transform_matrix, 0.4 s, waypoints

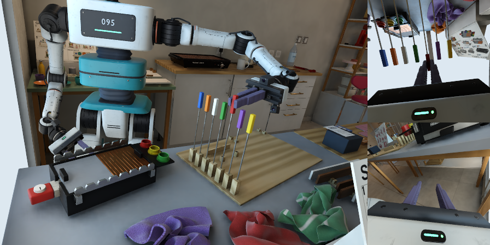R 298 -33 676, 42 82 -39, 71 -56 -43, 50. L 481 441 1044, 56 -81 -18, 82 57 -1, 11. Base. Camera 1137 244 1241, -92 8 -38, 4 99 11
right matrix: 0.570 0.708 0.418 0.298 0.100 -0.564 0.820 -0.033 0.816 -0.426 -0.392 0.676; gripper: 0.050
left matrix: -0.112 0.820 0.561 0.481 0.144 0.572 -0.807 0.441 -0.983 -0.010 -0.182 1.044; gripper: 0.011
base: 0.000 0.000 0.000

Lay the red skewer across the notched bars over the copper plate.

left matrix: -0.076 0.842 0.534 0.483 0.215 0.537 -0.816 0.420 -0.974 0.052 -0.222 1.094; gripper: 0.000
